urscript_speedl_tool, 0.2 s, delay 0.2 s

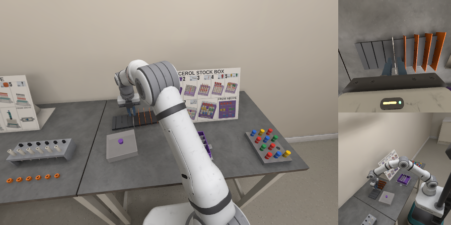R -212 576 610, 0 100 0, 97 0 22, 14. Base. Camera 1439, 0 68 73, 100 0 0

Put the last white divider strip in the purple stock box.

speedl(in_tool([0.002, 0.000, 0.025, 0.00, 0.00, 0.00]), a=5)
rq_move(250)
set_base([0.000, 0.000, 0.00])
